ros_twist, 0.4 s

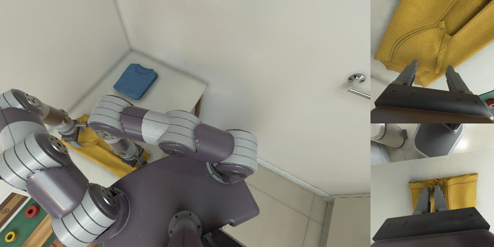R 267 118 23, -4 -5 -100, -67 74 -1, 15. L 483 369 50, 5 14 -99, -96 29 0, 72. Base. Camera 0 -20 872, 40 -16 -90, -37 -93 0

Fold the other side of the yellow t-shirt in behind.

right_twist: {linear: {x: -0.010, y: 0.015, z: 0.046}, angular: {x: 0.00, y: 0.01, z: 0.00}}
right_gripper: {position: 0.032}
left_twist: {linear: {x: -0.016, y: 0.005, z: 0.058}, angular: {x: -0.01, y: 0.00, z: -0.09}}
left_gripper: {position: 0.058}
cmd_vel: {linear: {x: 0.000, y: 0.000}, angular: {z: 0.000}}
